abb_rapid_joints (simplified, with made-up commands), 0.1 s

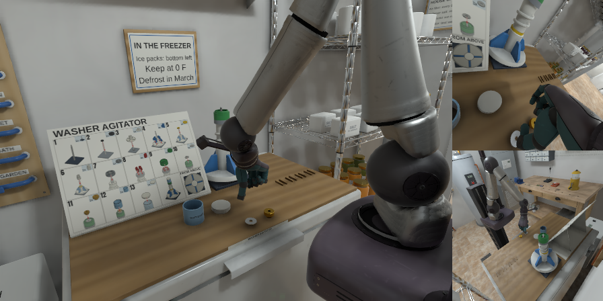R joints -37 18 -14 128 -51 44 129, 406 31 85, 3 1 -100, 43 -90 0, 27, tips 16 18 106, 16 76 107, 6 44 74, -10 40 66, -21 39 60. Torso joints 681. Base. Camera -32 487 432, 71 -63 -33, -67 -74 -4
MoveAbsJ [-36.9,18.1,-14.1,128.0,-51.1,44.0,129.3], v10, fine, tool0;
g_MoveTo 27.2;
Set_thumb [15.8,17.7,106.4];
Set_index [16.1,76.2,107.3];
Set_middle [6.1,43.6,73.9];
Set_ring [-9.7,40.2,66.0];
Set_little [-21.4,38.8,59.7];
Set_torso [681.4];
Set_base [0.0,0.0,0.0];

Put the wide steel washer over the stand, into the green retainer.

MoveAbsJ [-40.5,24.2,-12.6,129.6,-48.9,43.7,138.9], v300, fine, tool0;
g_MoveTo 27.6;
Set_thumb [15.7,17.4,106.2];
Set_index [15.5,76.7,107.8];
Set_middle [6.1,44.3,74.0];
Set_ring [-9.7,40.4,66.6];
Set_little [-21.2,38.8,60.1];
